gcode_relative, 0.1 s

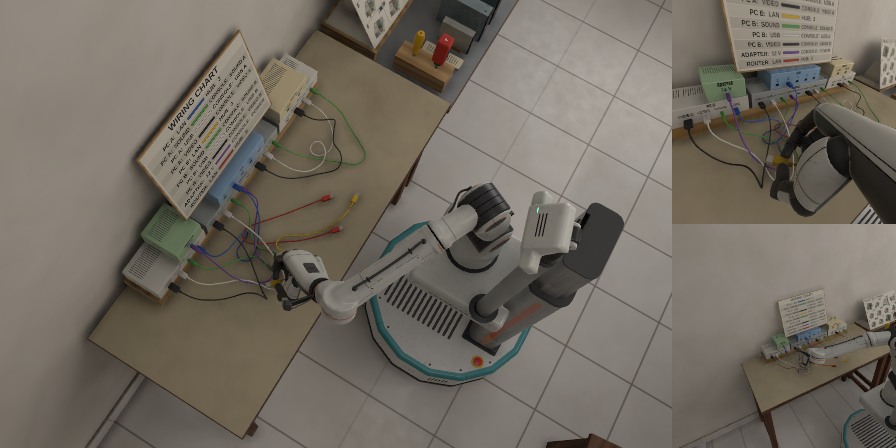R 482 461 126, 33 31 -89, 67 -74 -1, 0, tips 25 50 154, 26 80 157, 9 64 89, -14 61 80, -31 60 72. Base. Camera 186 834 1973, 13 -31 -94, -85 -52 6

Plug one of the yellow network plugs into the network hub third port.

G91 G1 X-0.5 Y-18.9 Z13.3 A-0.2 B0.1 C-3.6 S0.0
